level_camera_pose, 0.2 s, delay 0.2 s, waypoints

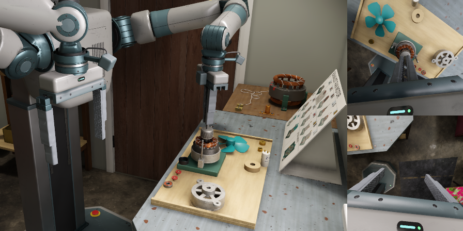R -192 372 702, 0 100 0, -54 0 -84, 128. L 127 463 1073, 0 100 0, 34 0 -94, 9. Base. Camera 635, 1 39 92, 100 -4 0
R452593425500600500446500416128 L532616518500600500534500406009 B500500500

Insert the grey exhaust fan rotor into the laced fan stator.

L532622518500600500534500406000 B500501500
